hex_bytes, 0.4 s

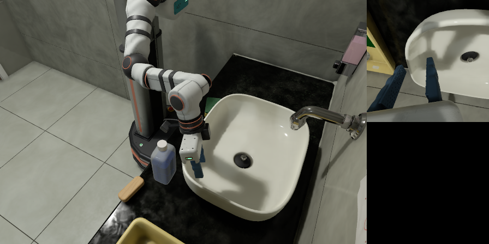R 49 629 421, 23 94 -27, 16 24 96, 52. Camera 1534, 0 74 67, 100 0 0

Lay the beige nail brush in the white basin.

C016277BA6F08C9322688
